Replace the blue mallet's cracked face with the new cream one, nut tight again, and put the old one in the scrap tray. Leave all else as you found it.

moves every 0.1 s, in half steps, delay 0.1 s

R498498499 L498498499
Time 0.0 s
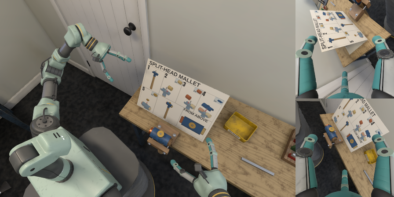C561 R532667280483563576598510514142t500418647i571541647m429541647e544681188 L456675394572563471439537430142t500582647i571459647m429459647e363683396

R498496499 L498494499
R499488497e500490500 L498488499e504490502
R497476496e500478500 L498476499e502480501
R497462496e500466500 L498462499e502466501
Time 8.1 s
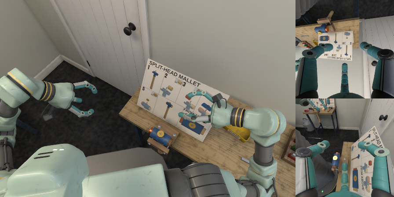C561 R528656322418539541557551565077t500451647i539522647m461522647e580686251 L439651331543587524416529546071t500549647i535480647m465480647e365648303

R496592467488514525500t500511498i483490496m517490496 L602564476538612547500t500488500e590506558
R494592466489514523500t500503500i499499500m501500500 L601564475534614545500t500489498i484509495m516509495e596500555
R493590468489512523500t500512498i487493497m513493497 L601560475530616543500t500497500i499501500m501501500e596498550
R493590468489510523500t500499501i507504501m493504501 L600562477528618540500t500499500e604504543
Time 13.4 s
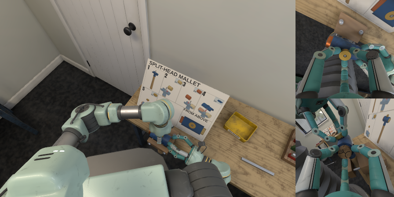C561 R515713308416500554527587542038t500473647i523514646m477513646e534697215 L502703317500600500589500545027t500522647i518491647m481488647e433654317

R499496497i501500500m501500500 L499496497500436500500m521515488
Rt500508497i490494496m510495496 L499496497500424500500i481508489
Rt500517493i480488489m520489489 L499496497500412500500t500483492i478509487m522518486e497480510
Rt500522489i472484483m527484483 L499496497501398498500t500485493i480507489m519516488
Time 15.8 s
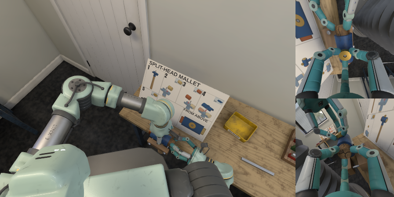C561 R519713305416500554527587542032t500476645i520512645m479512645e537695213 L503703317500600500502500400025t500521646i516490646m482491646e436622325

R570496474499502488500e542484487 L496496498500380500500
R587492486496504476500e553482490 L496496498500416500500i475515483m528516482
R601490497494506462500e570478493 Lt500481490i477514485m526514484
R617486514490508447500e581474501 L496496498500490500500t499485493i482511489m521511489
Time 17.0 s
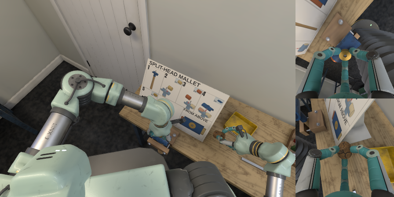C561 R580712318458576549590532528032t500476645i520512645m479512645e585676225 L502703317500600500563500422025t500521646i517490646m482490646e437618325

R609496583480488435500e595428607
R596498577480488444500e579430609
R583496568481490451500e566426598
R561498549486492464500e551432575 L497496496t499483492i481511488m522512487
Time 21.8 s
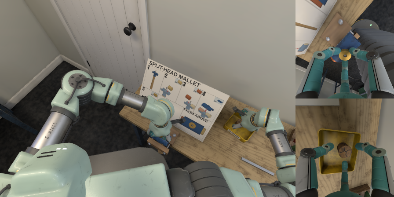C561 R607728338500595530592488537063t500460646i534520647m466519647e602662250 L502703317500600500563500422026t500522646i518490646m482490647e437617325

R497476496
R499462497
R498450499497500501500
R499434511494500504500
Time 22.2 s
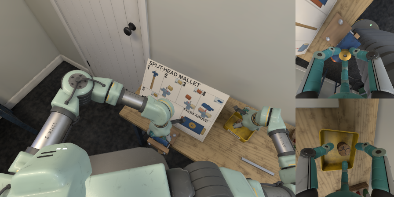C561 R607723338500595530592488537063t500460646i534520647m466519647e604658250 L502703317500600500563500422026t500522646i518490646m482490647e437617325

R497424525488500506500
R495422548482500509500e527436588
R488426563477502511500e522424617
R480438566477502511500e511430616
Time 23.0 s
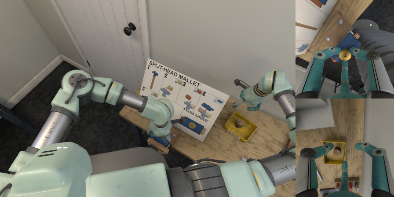C561 R601703356492599510594504535063t500460646i534520647m466519647e608640279 L502703317500600500563500422026t500522646i518490646m482490647e437617325

R408476576491504500500 Lt499489495
R394480582492504498500 Lt499489496
R387486583495504497500e435514609 Lt499489496
R382492581495502496500e432500605
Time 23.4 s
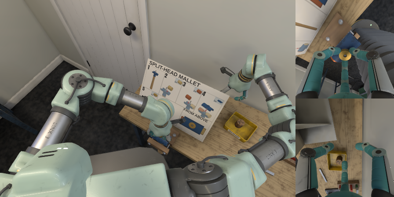C561 R584701370492600504594506532063t500460646i534520647m466519647e598645297 L502703317500600500563500422026t500522646i518490646m482490647e437617325

R383498577498502495500e430492600
R386506572498500495500e423494596
R393514566498500495500e419492590
R401522559496500494500e416494584
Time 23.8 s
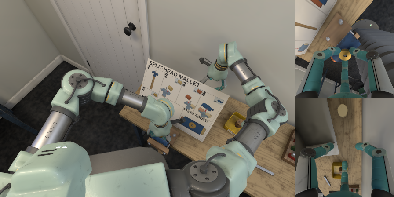C561 R564702384495600502595504532063t500460646i534520647m466519647e585643314 L502703317500600500563500422026t500522646i518490646m482490647e438617325

R413528552496500494500e417496571
R429530542498500495500e423504559
R445526531500500496500e435506544
R462520519e452504530
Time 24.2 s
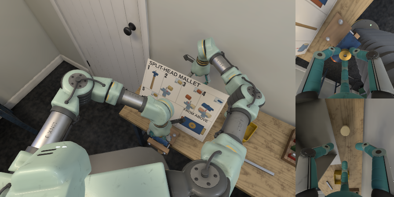C561 R550708393499600500595501532063t500460646i534520647m466519647e572643325 L502703317500600500563500422026t500522647i518491646m482490647e438617325

R477512511501500498500
R489504504
hold
R497496496
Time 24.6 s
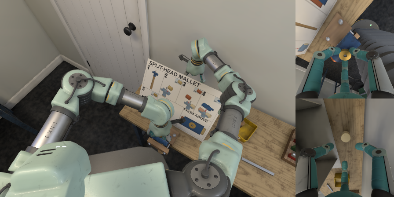C561 R547710395500600500595500532063t500460646i534520647m466519647e569643327 L502703317500600500563500422026t500522646i518490646m482490647e438617325

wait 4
R500496496
hold
hold
hold
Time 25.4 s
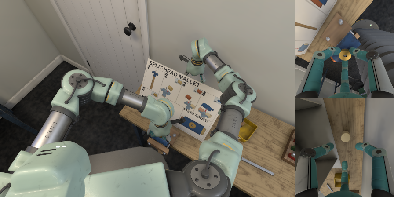C561 R548710395500600500595500532063t500460646i534520647m466519647e569643327 L502703317500600500563500422026t500522647i518490646m482490647e438617325

hold
Re494490508
Re497478510
Re498468513
Re498466514
Re496468513
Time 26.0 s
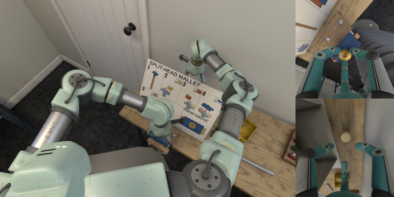C561 R548710395500600500595500532063t500460646i534520647m466519647e570638328 L502703317500600500563500422026t500522647i518490646m482490647e438617325

Re496466513
Re493466514
R497496496e490464515
Re489466515
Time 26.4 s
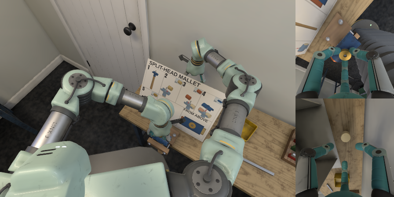C561 R548710395500600500595500532063t500460646i534520647m466519647e571632330 L502703317500600500563500422026t500522646i518490646m482490647e438617325

Re486466515
Re483466516
Re484470515 Lt499488495i488507494m514508493
hold
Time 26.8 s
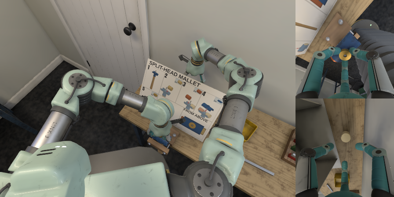C561 R548710395500600500595500532063t500460646i534520647m466519647e570625332 L502703317500600500563500422026t500522647i518490646m482490647e438617325

hold
hold
hold
R495514502500486500500
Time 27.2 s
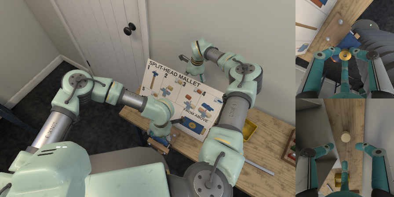C561 R548710395500600500595500532063t500460646i534520647m466519647e569624332 L502703317500600500563500422026t500522646i518490646m482490647e438617325

R490534506500472500500
R485558513500460500500
R486568515500458500500
R490564511501470498500
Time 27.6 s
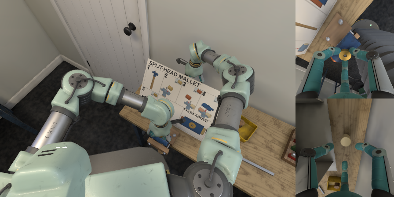C561 R546719397499600500586501550063t500460646i534520647m466519647e563630335 L502703317500600500563500422026t500522646i518490646m482490647e438617325

R495548502
R497524496
R498508495
hold
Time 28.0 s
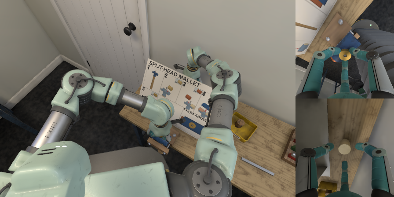C561 R546726398500600500583500556063t500460646i534520647m466519647e559636335 L502703317500600500563500422026t500522646i518490646m482490647e438617325

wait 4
R498494495
hold
hold
hold
R498506495t500504500i496498500m504498500
R498518495t500505500i496497500
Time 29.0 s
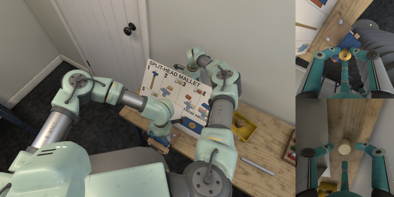C561 R545726398500600500583500556063t500460646i534520647m466519647e559636335 L502703317500600500563500422026t500522646i518490646m482490647e438617325

R498524495i496497500m505498500
R498520495t500505500i496497500m505497500
R500512496t500505500i495498500m504497500
R498506495i495498500m504497500
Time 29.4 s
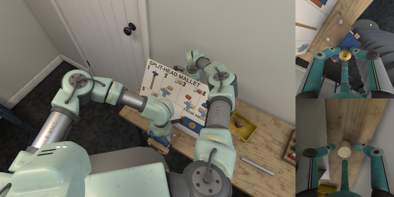C561 R545730398500600500583500556051t500466646i529516647m472517647e556639335 L502703317500600500563500422026t500522646i518490646m482490647e438617325

Rt500505500i495498500m505497500
Rt500504500i496497500
Rt500504500i496497500m505498500
Rt500504500i496497500m505498500
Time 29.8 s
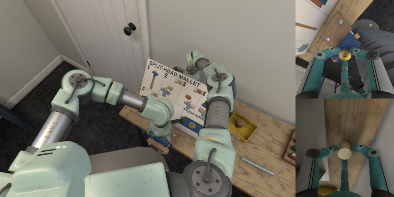C561 R546731398500600500583500555039t500472646i524514647m476513647e556640335 L502703317500600500563500422026t500522646i518490646m482490647e438617325

R498488495t500504500i496497500m505497500
R498478495t500499500i499500500m501499500
R501462494t500506498i491495496m508495496
R503446490t500512495i484491492m516491492
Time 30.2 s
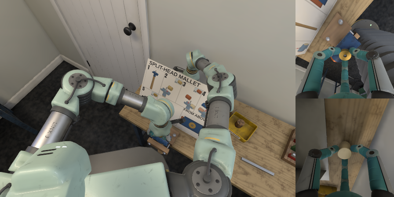C561 R545729398500600500583500556036t500473647i522513647m478512647e558637335 L502703317500600500563500422026t500522646i518490646m482490647e438617325

R507426486t500517493i479488489m521488489
R508412484m520489489
R510410483
R511420481
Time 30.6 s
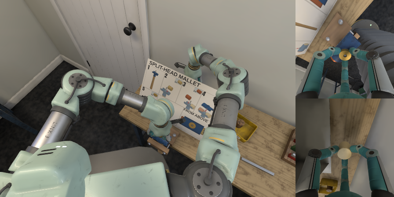C561 R547717396500600500583500556032t500475646i521511646m480511646e566627333 L502703317500600500563500422026t500522646i518490646m482490647e438617325

R510438485m519489490
R506456487
R500476491
R501488494
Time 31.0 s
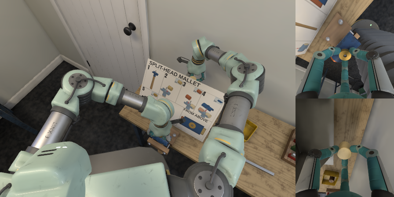C561 R549707394500600500583500556032t500475646i521511646m480511646e571621331 L502703317500600500563500422026t500522646i518490646m482490647e438617325

hold
hold
R497496496
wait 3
R496496498
hold
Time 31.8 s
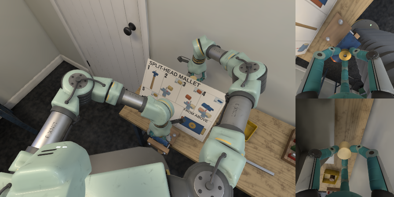C561 R549706394500600500583500556032t500475646i521511646m480511646e571621331 L502703317500600500563500422026t500522646i518490646m482490647e438617325

hold
hold
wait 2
Re496520500
Re500532496
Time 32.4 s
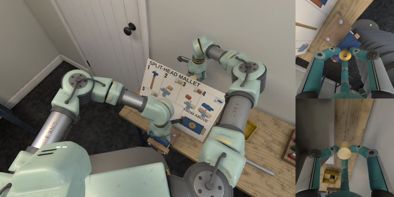C561 R549706394500600500583500556032t500475646i521511646m480511646e571622331 L502703317500600500563500422026t500522646i518490646m482490647e438617325

Re501540494 Lt499488494m514507494
Re498540495
Re495540496
Re495536496
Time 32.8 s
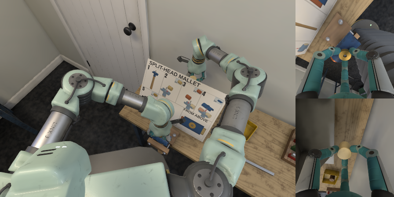C561 R549706394500600500583500556032t500475646i521511646m480511646e572629330 L502703317500600500563500422026t500521646i518490646m482490647e438617325

R501496494e498530495
R511494487e506520492
R523488480501502503500
R545480466503506504500
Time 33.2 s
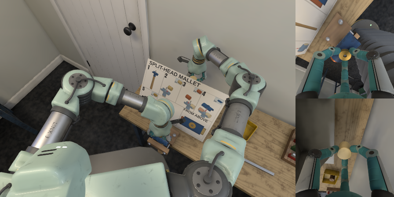C561 R550706394500600500583500556032t500475646i521511646m480511646e575632327 L502703317500600500563500422026t500522646i518490646m482490647e438617325

R565476451504508506500 Lt499487494i486508493m515509492
R588474436504512506500 Lt499488495i488507494m514508493
R605478424505512509500 Lt499488495
R617484416505514509500 Lt499488495
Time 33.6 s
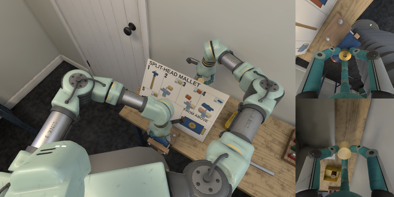C561 R562703385497600502586502551032t500475646i521511646m480511646e589630315 L502703317500600500563500422026t500522646i518490646m482490647e438617325

R622488412506512512500 Lt499488495
R623494410506512510500
R621500405509512509500
R614506397511512505500t500516493i480490490m518488490
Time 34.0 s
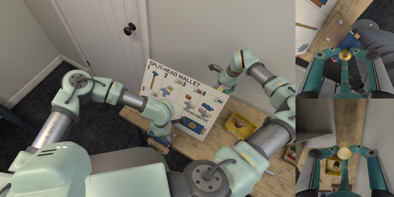C561 R584702370491599507590506544032t500475646i521511646m480511646e604625295 L502703317500600500563500422026t500522646i518490646m482490647e438617325

R603510385512512503500
R580512374515512501500
R556514365517512501500
R518516360519512502500
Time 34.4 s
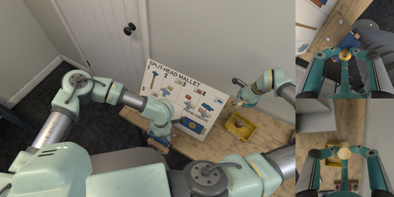C561 R602704349490598516593504538032t500475646i521512646m480511646e613615272 L502703317500600500563500422026t500522646i518490646m482490647e437617325

R487514361519512507500e512432400
R450514372521512512500
R425512384520512518500
R398510403518510527500
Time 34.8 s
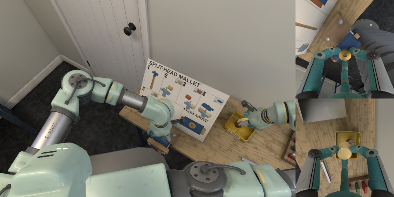C561 R599708326487595529595504531032t500475646i521512646m480511646e615603255 L502703317500600500563500422026t500522646i518490646m482490647e437617325

R381508419514510536500
R370506438512508544500
R364506451512508550500
R369506464511508552500
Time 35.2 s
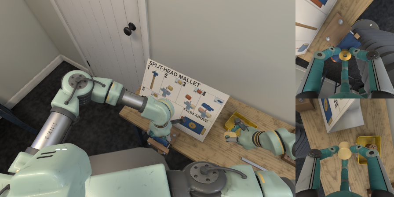C561 R578709312469587538594522526032t500475646i521512646m480511646e614602250 L502703317500600500563500422026t500522646i518490646m482490647e437617325

R372506470509508551500i481488490m518489490
R379504475506506552500
R380502474507504554500
R383498471507504559500
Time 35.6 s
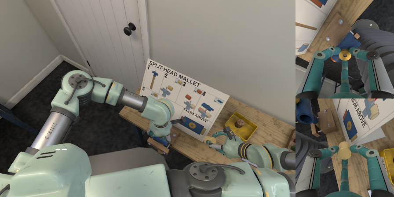C561 R556710308445571545584550523032t500475646i521511646m480511646e615608260 L502703317500600500563500422026t500522646i518490646m482490647e437617325

R386498465506504561500
R390498465508504557500
R397500471507502550500
R414502485508502535500
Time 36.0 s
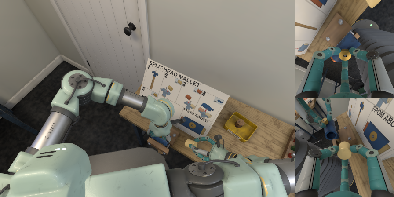C561 R535710302426545549561575524032t500475646i521511646m480511646e613624271 L502703317500600500563500422026t500522646i518490646m482490647e437617325

R433504497507500523500
R458504504
R476502504503500504500
hold
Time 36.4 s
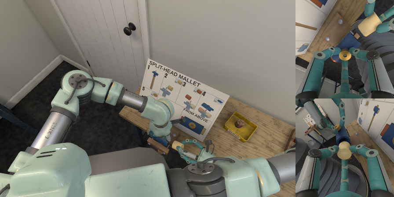C561 R524710302420533551550582526032t500475646i521511646m480511646e610633276 L502703317500600500563500422026t500522646i518490646m482490647e438617325

R494498499
hold
hold
hold
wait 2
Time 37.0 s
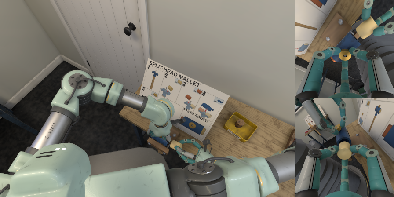C561 R523711302420533551551582527032t500475646i521511646m480511646e610634276 L502703317500600500563500422026t500522646i518490646m482490647e438617325

Lt499489495
R500498500
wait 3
R494496499
R490498502
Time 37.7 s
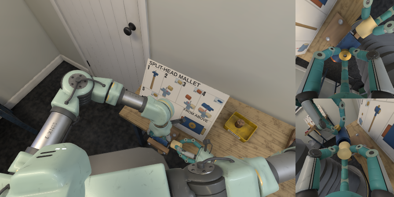C561 R524711303420533551551582527032t500475646i521511646m480511646e610634276 L502703317500600500563500422026t500522646i518490646m482490647e438617325

R487498505498498499500
R485498508
R486496507501498503500
R487494505504498506500
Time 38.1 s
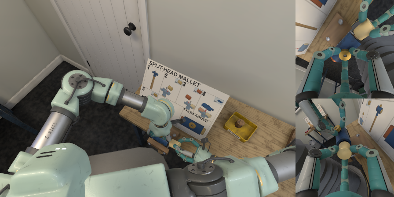C561 R521711304420533550550582527032t500475646i521511646m480511646e610635277 L502703317500600500563500422026t500522646i518490646m482490647e438617325

R492496503507498512500
R492498503512500517500
R490504502515500520500
R488508501516500523500
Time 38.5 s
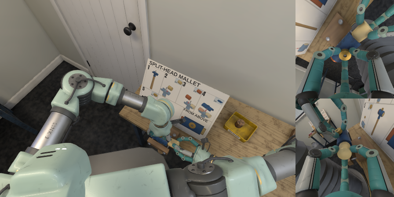C561 R520711305417523551543585532032t500475646i521512646m480511646e608639279 L502703317500600500563500422026t500522646i518490646m482490647e438617325

R488508503516500523500
R488508503514500522500
R487508505513500519500
R484506506510500516500
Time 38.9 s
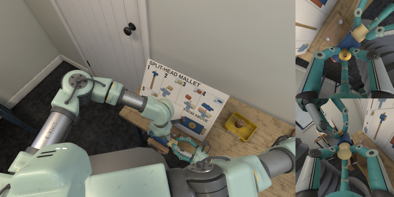C561 R519713306415507552531587539032t500475646i521512646m480512646e604648281 L502703317500600500563500422026t500522646i518490646m482490647e437617325

R483504507508500511500
R483502507
R483500507
R487498505499500497500
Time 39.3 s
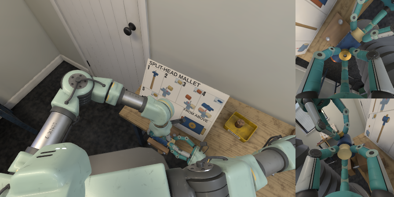C561 R516714308415501552527587542032t500475646i521512646m480512646e601653282 L502703317500600500563500422026t500522646i518490646m482490647e438617325

hold
hold
hold
Rt500512495i485491493m514491494 L496496498500526500500t499487494i485509492m517509491
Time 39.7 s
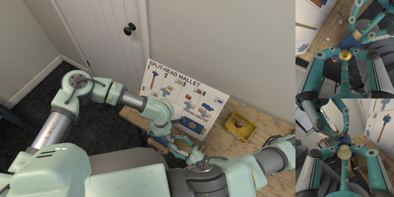C561 R515714308415502552528587542032t500475646i521512646m480512646e601653283 L502703317500600500563500422026t500522646i518490646m482490647e438617325

R496498498t500504498i495497498m505497498 L496496498500554500500t499482492i479512488m522512488
Rt500499500i501500500m499500500 L496496498500588500500t499482491i479512487m522512486
Rt500498500i502501500m498501500 L497496496500608500500t499482491m522512487e489538499
R506496492500502500500t500497500i503502500m498501500 L497496496500622500500t499481491i477513486m524513486
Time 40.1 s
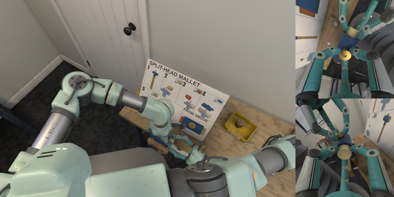C561 R515714308415502552528587542036t500473646i522513646m478513646e601653283 L502703317500600500523500403025t500521646i517490646m482490646e436621325

R517496484501502503500t500496500i503502500m497502500 L496496498500626500500t499482491i479512487m522512487
R521498475501504503500t500495500i505503500m495503500 L496496498500626500500t499481491i477513486m523513486
R517498468t500497500 L496496498500626500500t499479489i474515483m526515483
R501498465502502501500 L496496498500626500500t499476487i471517480m529516480e495536496
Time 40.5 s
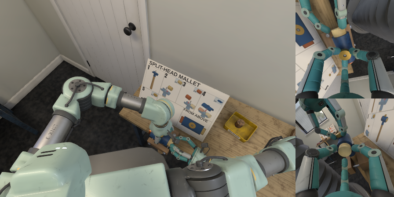C561 R518714305416500554527587542046t500469646i527515646m474515647e602653280 L502703317500600500447500415025t500521646i517490646m482490646e434627325

R486498464 L496496498500626500500t499475487i470518479m530517479
R475498477t500500501 L496496498500626500500t499476487
R477496493 L496496498500626500500t499481491i476514485m524514485
R480496504 L496496498500626500500t499481490i476515484m525514484e497536492
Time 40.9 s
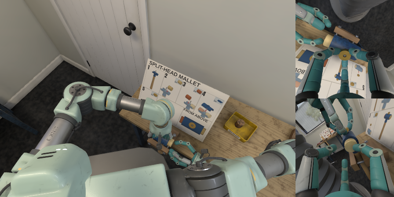C561 R516714301416500554527587542048t500468647i528516646m472516647e601655280 L502703316500600500403500477024t500520646i517490646m483490646e433633324

R484498506 L496496498500624500500t499479489i473517481m528516482
R488498503 L496496498500624500500t499476487i470519478m530517479
L496496498501626498500t499476487
L498496499501626498500t499477487e498534490
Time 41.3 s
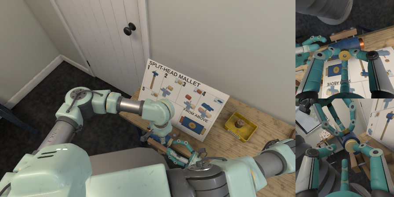C561 R514714302416500554527587542048t500468647i528516646m472516647e601655280 L502703316500600500414500552024t500520646i517490646m482490646e432639323

L498496499500626500500t499477487
L498496499502626501500t499479489i473517481m528516482
Ri499500501 L498496499502626501500t499484492i479514486m522513487e503532488
L498496499501626498500t499481491i476516484m525514485
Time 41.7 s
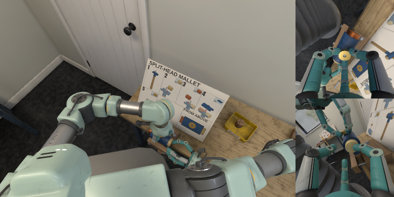C561 R514714302416500554527587542048t500468647i528516646m472516647e601655280 L502703316500600500476500597025t500520645i517490646m482490646e432645321

L498496499500626500500t499482491i477515485m524513485
R496496500 L496496498500626500500t499484493i478514487m522513487e504530487
L498496499502624501500t499482491i477515485m524513485
L498496499501614498500t499480490i475517483m527515483
